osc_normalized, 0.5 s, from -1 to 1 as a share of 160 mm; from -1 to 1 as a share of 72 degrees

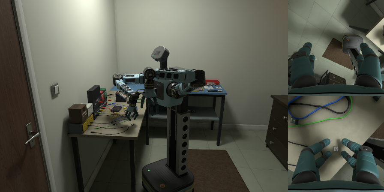R 313 -123 861, 1 -24 -97, -100 -4 0, 26, tips 19 -21 131, 19 21 131, -19 21 131, -19 -21 131. L 410 368 1135, 0 0 -100, -1 -100 0, 112, tips 19 66 131, 19 -66 131, -19 -66 131, -19 66 131. Base. Camera 977 1369 1600, -44 -84 -31, -88 47 -1

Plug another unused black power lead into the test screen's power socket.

[0.032, -0.100, 0.027, 0.007, 0.004, -0.073, 0.66, 0.000, 0.018, -0.003, 0.000, -0.027, -0.003, 0.000, -0.026, -0.003, 0.000, 0.017, -0.001, 0.000, 0.000, 0.000, 0.000, 0.000, 0.000, -1.00, 0.000, 0.000, 0.000, 0.000, 0.000, 0.000, 0.000, 0.000, 0.000, 0.000, 0.000, 0.000, 0.000, 0.000, 0.000]
